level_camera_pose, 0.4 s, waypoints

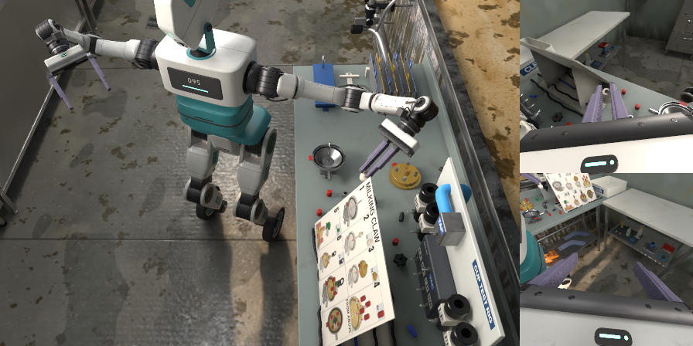R -630 1019 1151, 49 57 -65, -82 7 -57, 128. L 277 1119 867, -68 53 -50, -59 0 81, 17. Base. Camera 1327, -4 79 62, 100 5 0
R342755538549557435418507443128 L569780467432553450441500581017 B500500500

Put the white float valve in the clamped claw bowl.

R342755537550558435418507443128 L570780467432553450441500581009 B485500490
